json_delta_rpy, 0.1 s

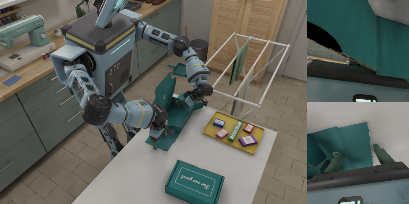R 446 -198 14, 0 4 -100, -1 -100 -4, 85. L 428 112 20, -66 -1 -75, 2 -100 0, 2. Base. Camera 841 -916 998, -38 65 -66, 88 48 -4

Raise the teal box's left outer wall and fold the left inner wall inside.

{"right": {"position": {"x": -0.2, "y": 5.8, "z": 1.1}}, "left": {"grip": 0.00}}
